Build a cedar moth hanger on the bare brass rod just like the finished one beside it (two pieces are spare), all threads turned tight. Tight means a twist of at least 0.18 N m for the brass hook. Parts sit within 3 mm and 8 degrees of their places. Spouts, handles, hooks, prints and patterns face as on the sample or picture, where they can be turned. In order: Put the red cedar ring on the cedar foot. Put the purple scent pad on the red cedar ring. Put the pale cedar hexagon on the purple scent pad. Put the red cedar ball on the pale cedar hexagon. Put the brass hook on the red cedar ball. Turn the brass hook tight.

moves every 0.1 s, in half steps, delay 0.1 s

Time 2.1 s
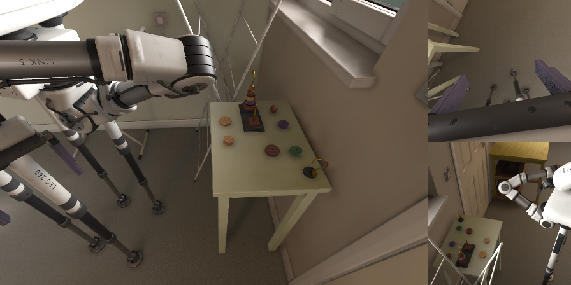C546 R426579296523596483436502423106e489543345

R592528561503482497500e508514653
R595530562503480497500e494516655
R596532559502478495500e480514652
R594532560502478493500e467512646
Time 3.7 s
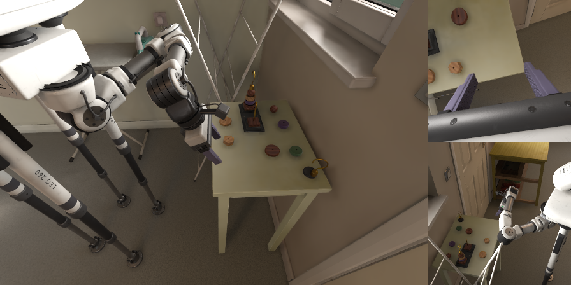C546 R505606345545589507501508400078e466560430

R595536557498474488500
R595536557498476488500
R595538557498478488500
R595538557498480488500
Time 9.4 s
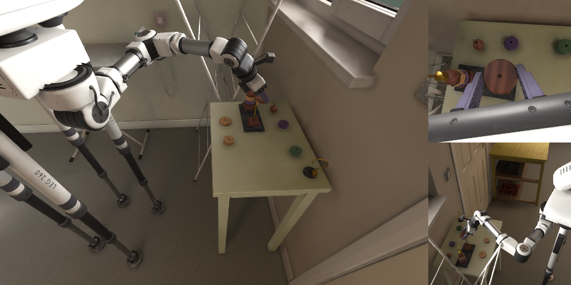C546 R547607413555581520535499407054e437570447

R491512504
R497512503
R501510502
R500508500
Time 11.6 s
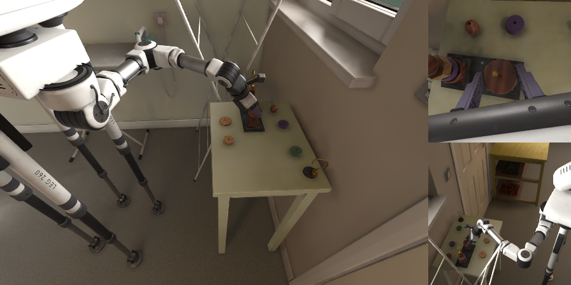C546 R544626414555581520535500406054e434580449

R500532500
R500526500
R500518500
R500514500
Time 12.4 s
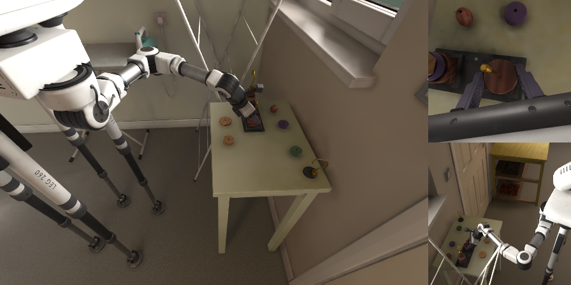C546 R544635414555581520535499406054e434585449

hold
hold
hold
hold
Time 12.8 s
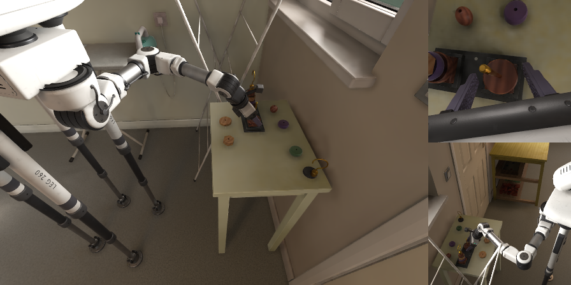C546 R544635414554581521535500407074e435584449

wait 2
R504478500
R513456499499500498500
R534434500
R558428499501498497500
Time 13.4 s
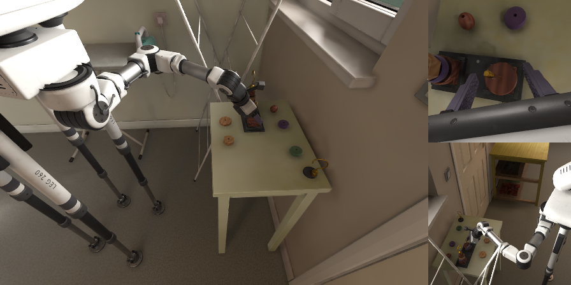C546 R545631414555581521535500406074e435582449

R583440498
R597462496501498497500
R604494498500498496500
R598526498502500495500
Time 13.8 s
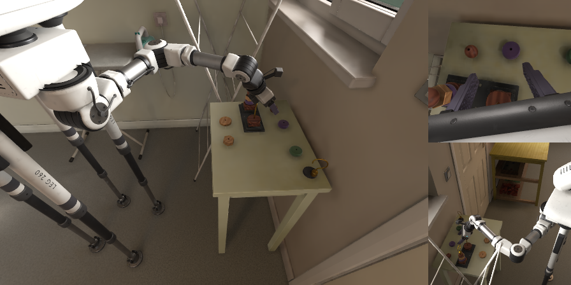C546 R558620414555580521536500407074e448577444

R573554500503500497500
R545566500
R520558501501498497500
R506542500
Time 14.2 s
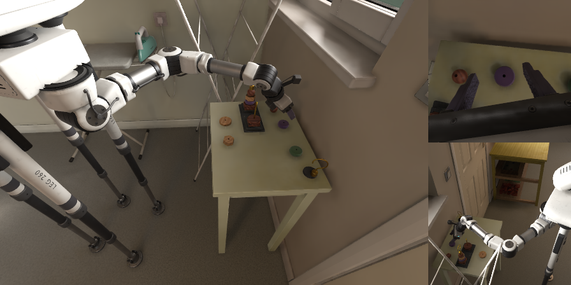C546 R576627413557579523537500407074e460582437

R500522500
R500510500
hold
hold
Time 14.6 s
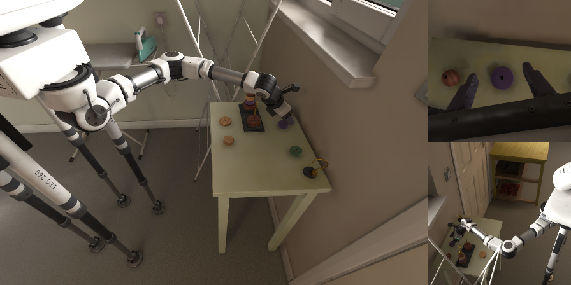C546 R577633413557579523537500407074e461585437

R500512500
R500524500
R500536500
R500538500
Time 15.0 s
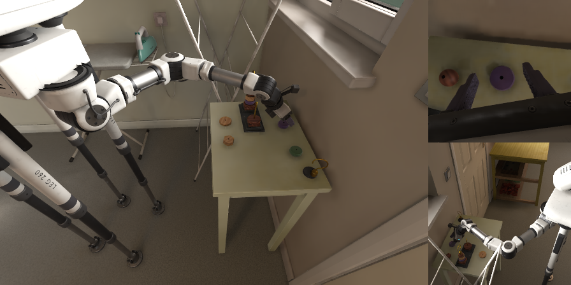C546 R577636413557578523538500407074e461586436

R500534500
R500522500
R500510500
hold
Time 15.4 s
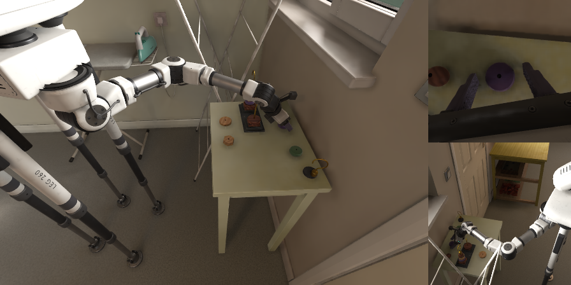C546 R577642413557579523538500407074e461590436

hold
R500500500500502500469
hold
hold
hold
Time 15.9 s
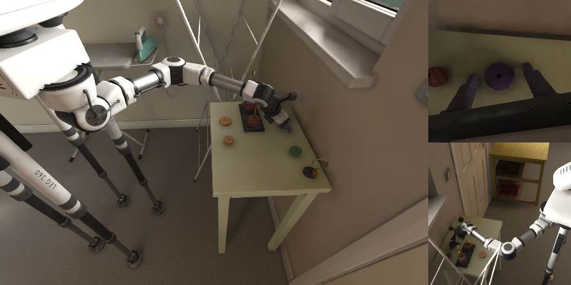C546 R577643413558578523537500407067e461590436

hold
hold
R500498500
R500480500500498500500
R498458501
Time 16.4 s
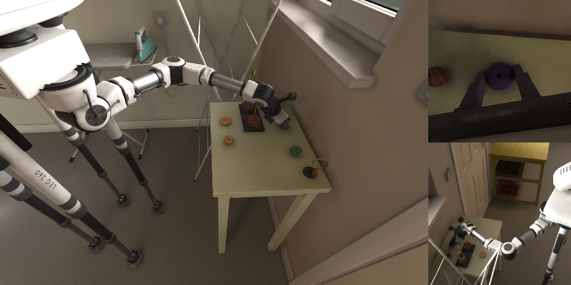C546 R577643413558578523537500407047e461590436

R491432499e496460506
R483414500e487448511
R472406500
R460408501500502500500
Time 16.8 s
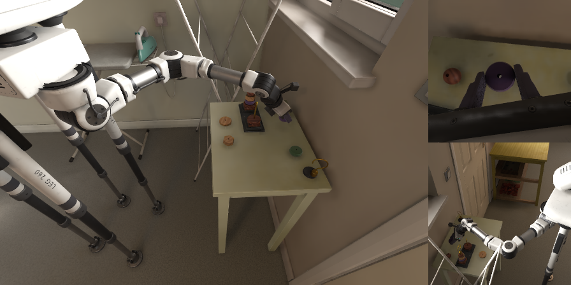C546 R576630413558578523538500407047e459582437

R445416502
R432426503
R421444501
R413460502
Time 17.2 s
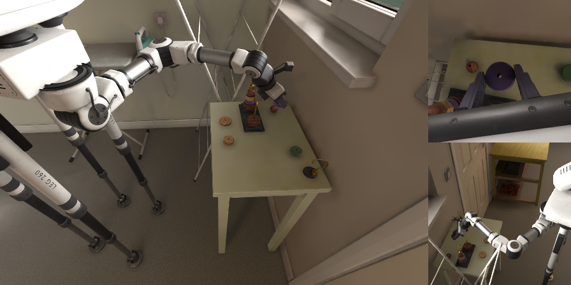C546 R565612413558578523537500407047e451573442

R417480502
R428496502498502501500
R451506500
R470510501
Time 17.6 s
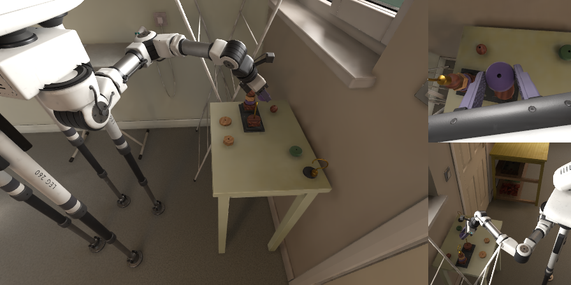C546 R550607414558578523536500407047e437571448

R487508501
hold
hold
hold
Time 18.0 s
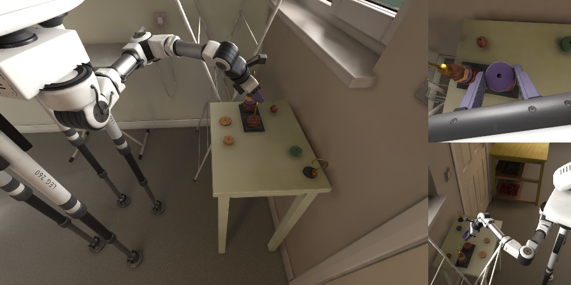C546 R544608414558578522536499407047e433571449

R500504500
R500508500
R500512500
R500510500
R500508500
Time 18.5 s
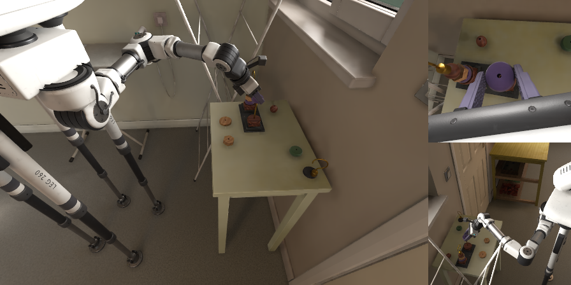C546 R544609414558578522536499407047e433572449

R500506500
R500508500
R500508500
R500510500
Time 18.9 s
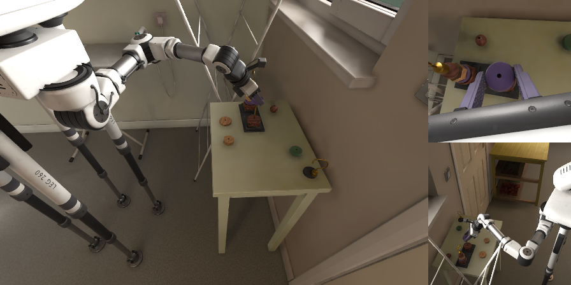C546 R544611414558578522536499407047e433573449

R500510500
hold
hold
hold
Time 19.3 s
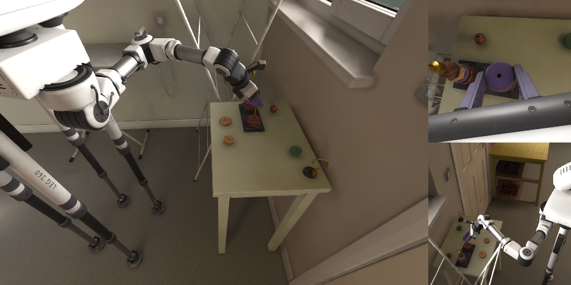C546 R544613414558578522536499407047e433574449

R500512500
R500524500
R500540500
R500550500
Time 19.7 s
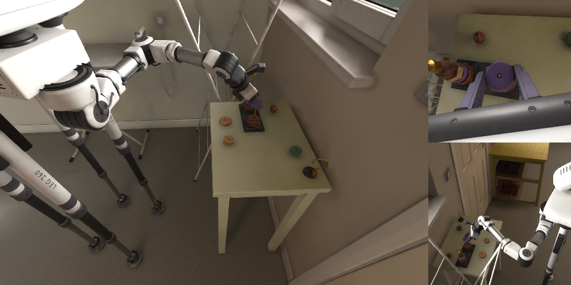C546 R544616414558578522536499407047e433575449

R500554500
R500550500
R500542500
R498536501
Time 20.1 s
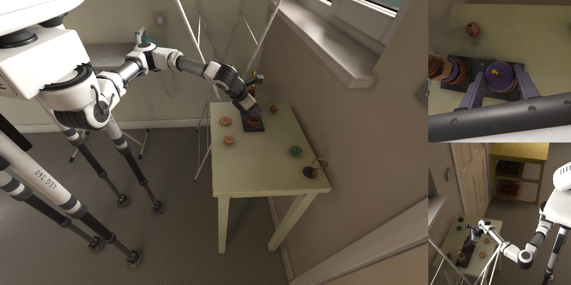C546 R544627414558578522536499407047e433581450

R500526500
R499518498
R500508500
hold
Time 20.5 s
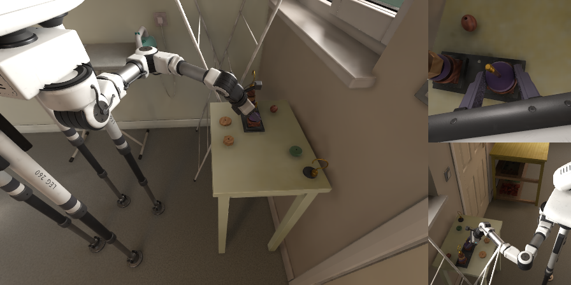C546 R544632414558578522536499407047e433584449

R500502500501500502500
hold
hold
R500502500500500500519
hold
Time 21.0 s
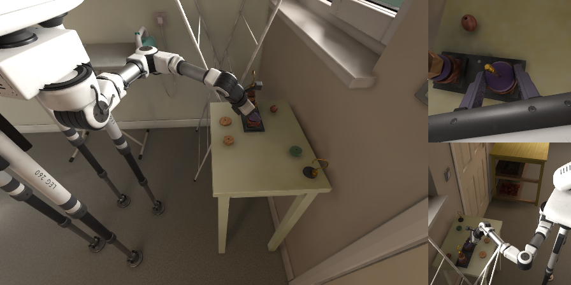C546 R544632414558578522536500407047e433584449

hold
hold
hold
hold
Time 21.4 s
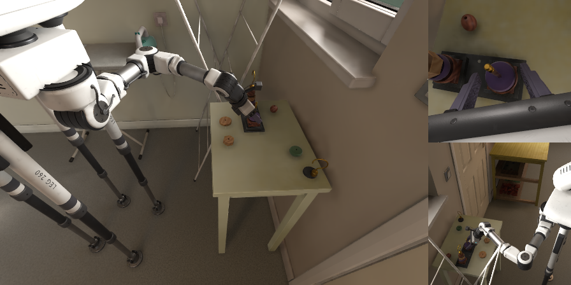C546 R544632414558578522536500407066e433584449

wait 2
R486492492
R469486482
R448482465499502503500e475480508
R434484451498504505500
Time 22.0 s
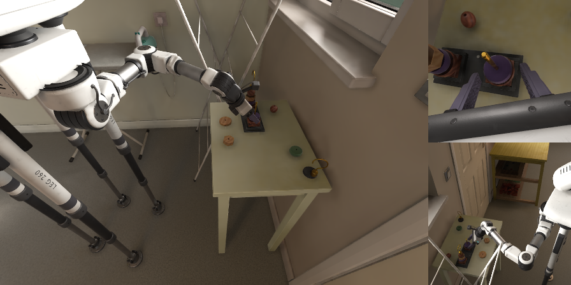C546 R541631412558578522536500407066e432583450

R425488439498510507500
R423496434497512510500
R424504431496514512500
R429512433496512512500
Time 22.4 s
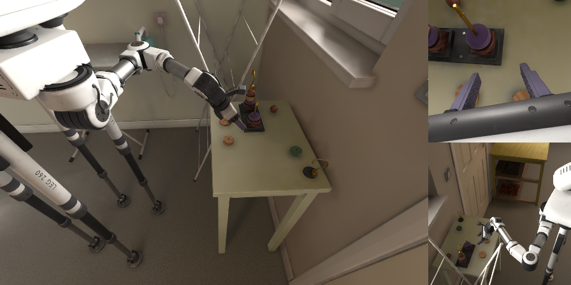C546 R524628399555582517529500404066e426580451

R444518445497508508500
R461524461498506505500
R479522480
R491516493
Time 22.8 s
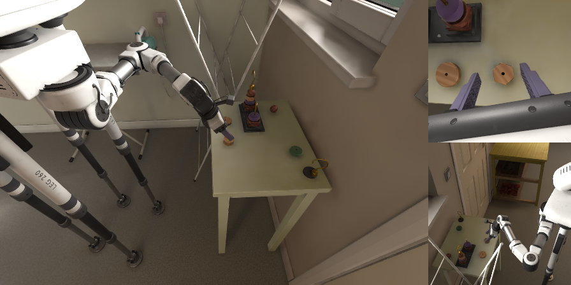C546 R513632389552585512524500403066e425581451

R499508496
hold
R500500500
hold
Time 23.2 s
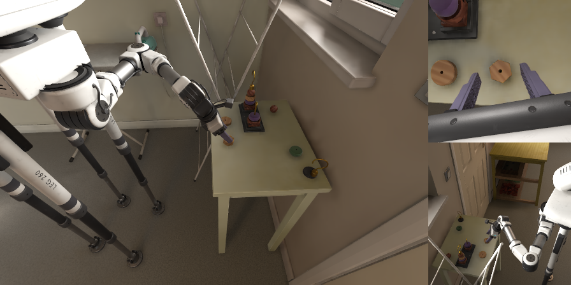C546 R513634388551585512523500403066e425582451

hold
hold
R504512500
R510524503
R511534502
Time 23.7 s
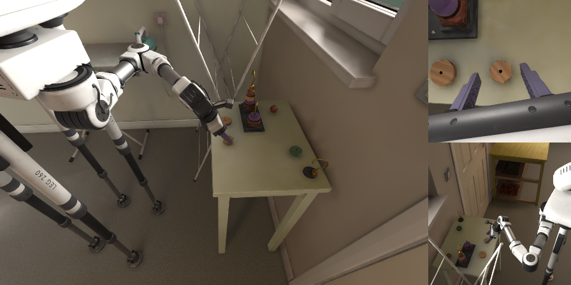C546 R513635389551585512523500403066e425582451

R510538503
R507532502
R505522502
R503510501
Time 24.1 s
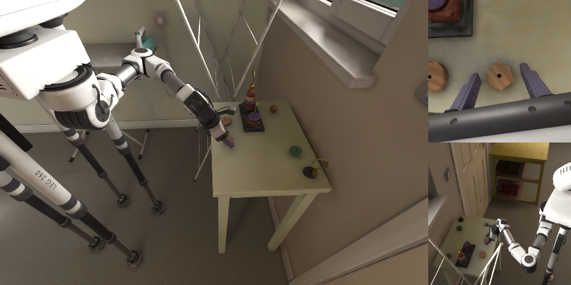C546 R515642389551585512523500403066e427586451

hold
hold
R500500500500500500469
hold
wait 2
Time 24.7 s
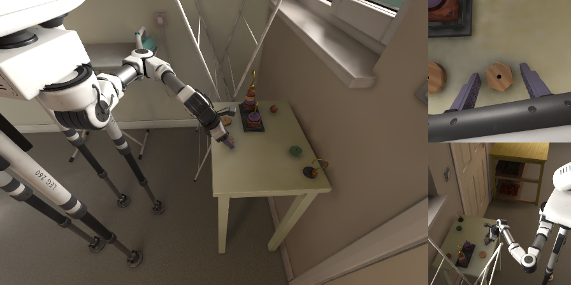C546 R516643389551585512523500403062e427587451

hold
hold
R500498500
R503482501
R506462504
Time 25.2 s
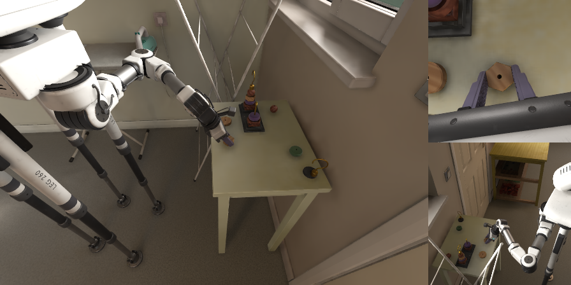C546 R516643389551585512523500403039e427587451

R517438515500504500500
R527422526500508500500
R540418536500512500500
R548422539500514500500
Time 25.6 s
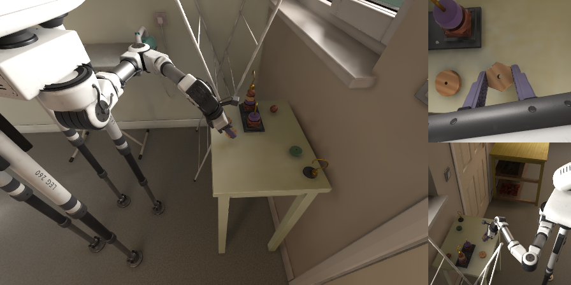C546 R519631392552585511521500402039e426581451

R554428545498514501500
R558432550499514498500
R562440555499514498500
R565450556500512500500
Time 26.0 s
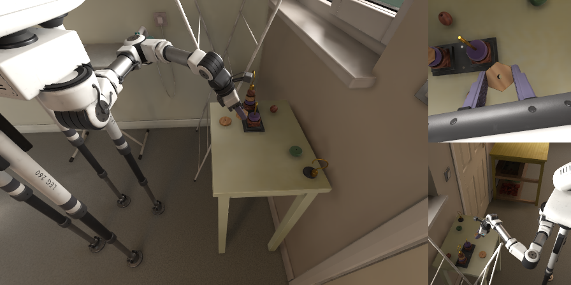C546 R530616401552585505511500401039e426574451

R559466552500510500500
R549480543
R531494529
R517500517
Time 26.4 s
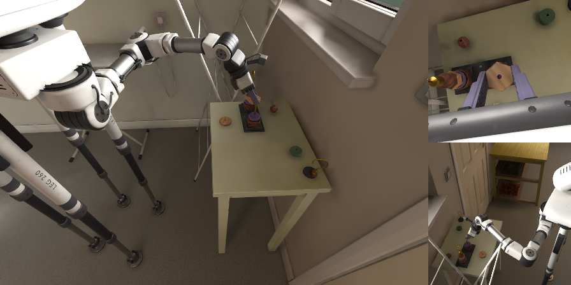C546 R542608412552585501504499400039e430572450

hold
R503502501
hold
hold
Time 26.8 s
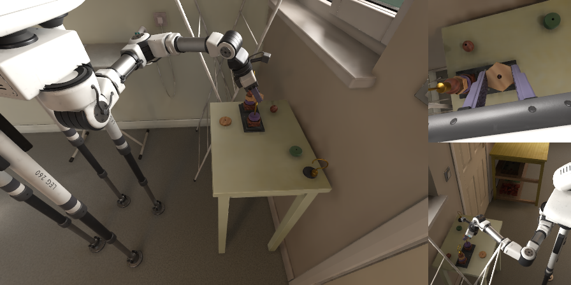C546 R544608414553585502504500400039e432573449

R498504501500502500500
R498508501
R499512503
R500510500
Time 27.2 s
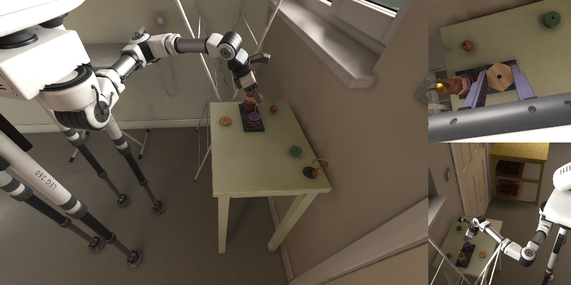C546 R544609414553585501503500400039e431573450

R500510500
R500508500
R500508500
R500506500
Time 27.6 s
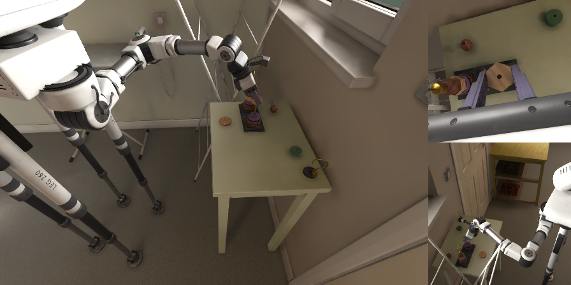C546 R544611414553585501503500400039e431574450

R499508498
R500510500
R500508500
hold
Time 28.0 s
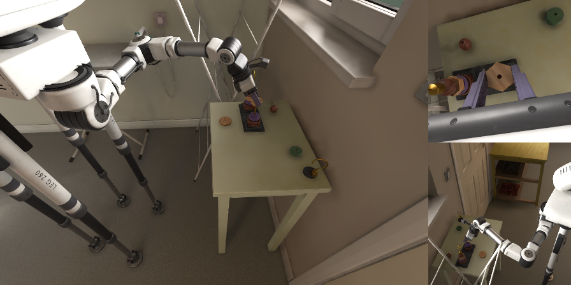C546 R544613414553585501503500400039e431575450

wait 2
R500512500
R500524500
R500540500
R500546500
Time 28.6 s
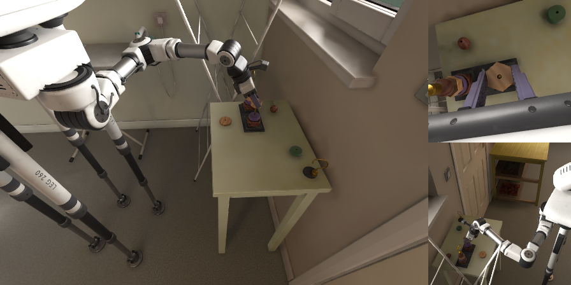C546 R544616414553585501503500400039e431577450

R500546500
R500538500
R500528500
R500518500
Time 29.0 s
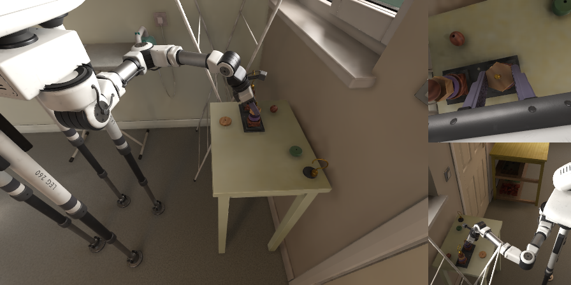C546 R544624414553585501503500400039e431581450

R500508500
hold
hold
R500502500500500500525
hold
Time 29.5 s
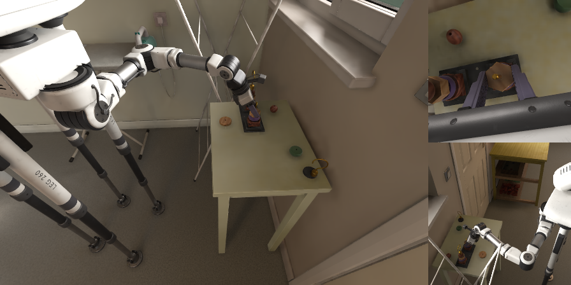C546 R544627414553585501503500400039e430582450

hold
R500502500
hold
hold
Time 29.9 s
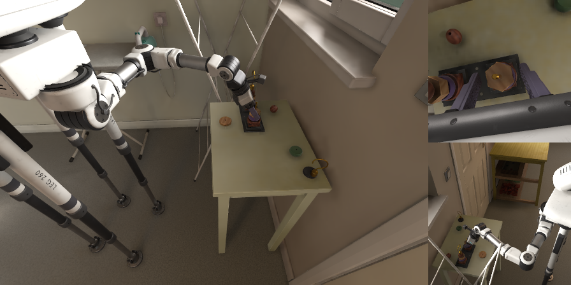C546 R544627414553585501503500400064e430582450

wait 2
R500478500
R503454503500498500500
R512428508500490500500
R520416514499482503500
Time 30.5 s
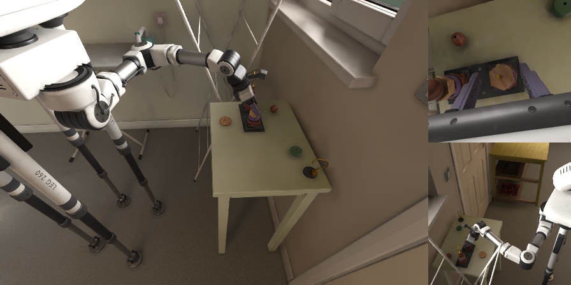C546 R544621414553585502504500400064e431580450

R530416523499472503500
R538430530501466502500
R546454536501462502500
R552478540503462501500
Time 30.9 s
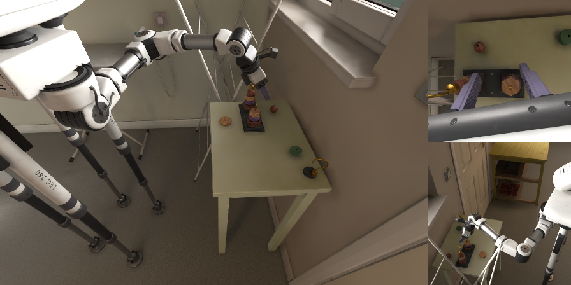C546 R551605419550586512525500403064e438570447

R550506541502462499500
R546524540504464499500
R539542539503464497500
R533552534503464497500
